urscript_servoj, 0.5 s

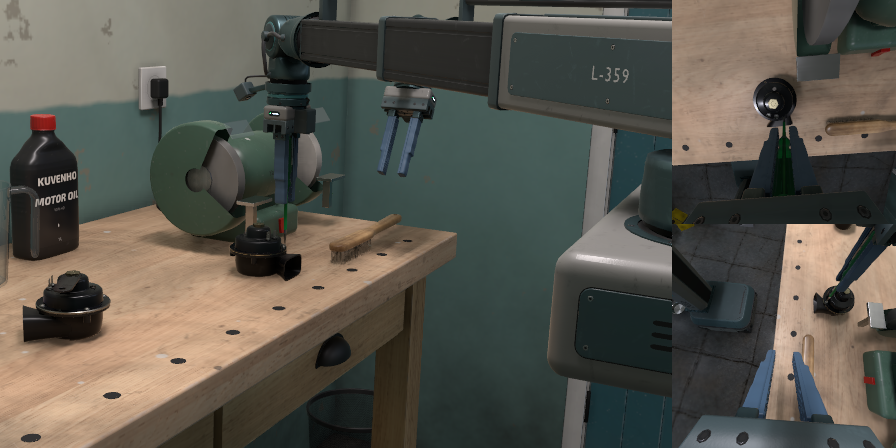R joints 40 164 164 23 -109 54, 606 -524 1039, -1 50 -87, 100 0 -1, 24. L joints -38 218 225 0 -90 -141, 713 -355 1008, 0 0 -100, 1 -100 0, 14. Torso joints 758. Camera 13 922 1289, 42 -88 -22, -90 -44 4
servoj([0.7017, 0.164, 0.164, 0.4053, -1.9042, 0.9370]) # right
rq_move(177) # right
servoj([-0.6705, 0.218, 0.225, -0.0039, -1.5688, -2.4595]) # left
rq_move(209) # left
set_torso([0.758])

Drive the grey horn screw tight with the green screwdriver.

servoj([-0.6691, 0.219, 0.225, -0.0076, -1.5750, -1.2838]) # left
rq_move(239) # left
